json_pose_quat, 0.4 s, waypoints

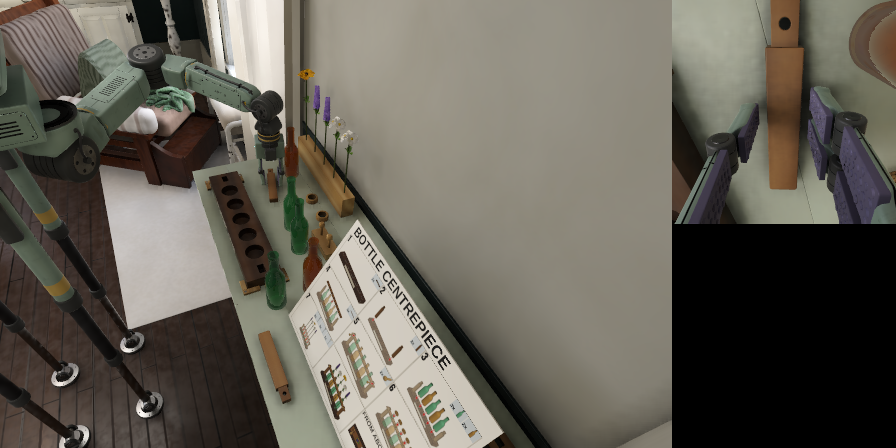R 717 -44 32, -1 0 -100, 93 -36 -1, 39. Base. Camera 338 -933 781, 42 58 -70, 84 -53 6
{"arm": {"position": [0.717, -0.044, 0.032], "rotation": [0.002, -0.825, -0.565, 0.003], "gripper": 0.039}, "base": [0.000, 0.000, 0.000]}

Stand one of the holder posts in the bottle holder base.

{"arm": {"position": [0.717, -0.044, 0.020], "rotation": [0.000, -0.826, -0.564, 0.003], "gripper": 0.018}}
